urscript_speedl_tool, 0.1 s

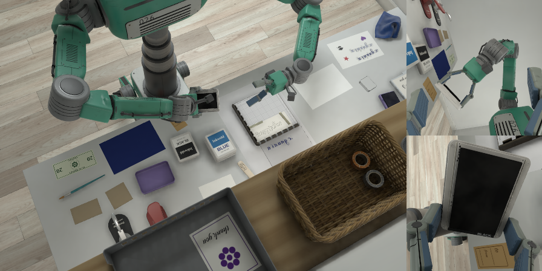R 32 1257 683, 30 78 55, 11 54 -83, 81. L 216 1160 659, -87 0 -49, 1 -100 -1, 116. Base. Camera 1368, 4 92 40, 100 -4 0

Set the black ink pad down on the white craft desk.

speedl(in_tool([-0.046, 0.026, 0.080, -0.62, -0.63, -0.63]), a=5) # right
rq_move(98) # right
speedl(in_tool([0.000, 0.000, 0.000, 0.00, 0.00, 0.00]), a=5) # left
rq_move(0) # left
set_base([0.000, 0.000, 0.00])
